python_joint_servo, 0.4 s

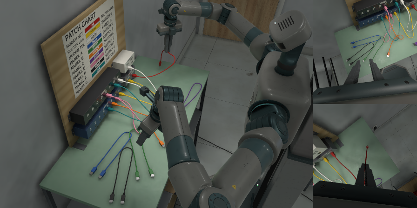R joints 92 54 -77 100 -91 104 -90, 614 -370 192, 6 -6 -100, -71 -71 0, 4. L joints 130 73 -106 135 -82 83 -134, 473 336 259, 35 -10 -93, -26 -96 1, 36. Torso joints 632. Base. Camera 211 977 1054, 24 -70 -67, -94 -34 2
right.servo_j([1.606, 0.945, -1.338, 1.743, -1.594, 1.821, -1.571])
right.gripper.move(0.004)
left.servo_j([2.266, 1.276, -1.843, 2.353, -1.424, 1.446, -2.330])
left.gripper.move(0.036)
torso.move(0.632)
base.move(0.000, 0.000, 0.000)

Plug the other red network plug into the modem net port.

right.servo_j([1.607, 0.944, -1.338, 1.743, -1.594, 1.821, -1.570])
right.gripper.move(0.000)
